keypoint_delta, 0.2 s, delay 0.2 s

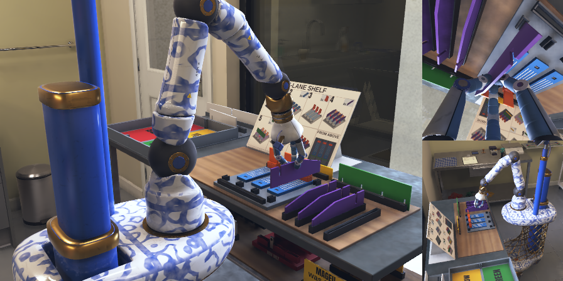R 229 438 1209, 25 95 18, -60 0 80, 0, tips 0 -10 146, 6 5 145, -5 5 146. Base. Camera 553, -1 29 96, 100 2 0

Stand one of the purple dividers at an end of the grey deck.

R499517503517499477481499526t500527482i473480475m525479475 B500500500
